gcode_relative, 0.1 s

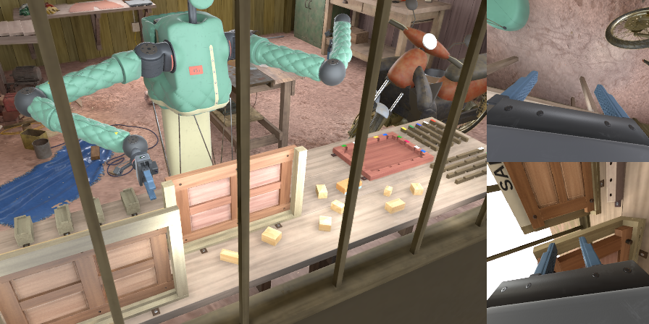R 803 -515 227, 94 -8 -32, -32 3 -95, 44. L 246 766 284, 0 0 -100, 0 100 0, 110. Base. Camera 1905 -812 1038, -73 43 -54, 51 86 0

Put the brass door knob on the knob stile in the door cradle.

T1 G91 G1 X3.1 Y-16.3 Z-9.0 A0.4 B3.8 C0.0 S44.1
